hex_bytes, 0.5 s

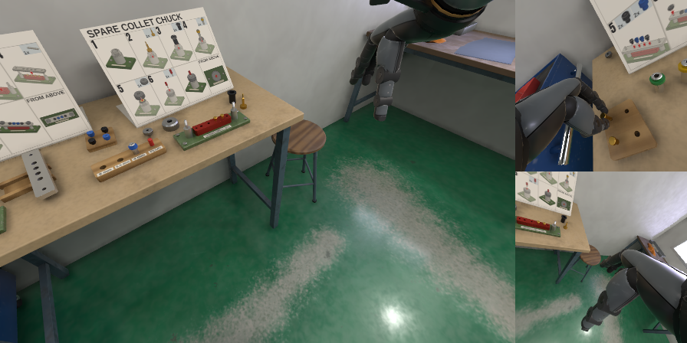R 190 184 356, 0 100 0, 7 0 100, 96, tips 17 -13 122, 29 106 123, 6 107 125, -18 107 121. L -872 405 220, -1 100 1, 79 2 -61, 1, tips 16 -33 123, 24 -57 125, 6 -44 69, -13 -41 61. Base. Camera 454, 0 73 69, 100 0 0

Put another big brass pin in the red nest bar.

800800800800800800000800800800800800800800800800800800800B0481F4308047FF864FFF80080080080080E7FF8007F37DB7FF7F87F3800800800
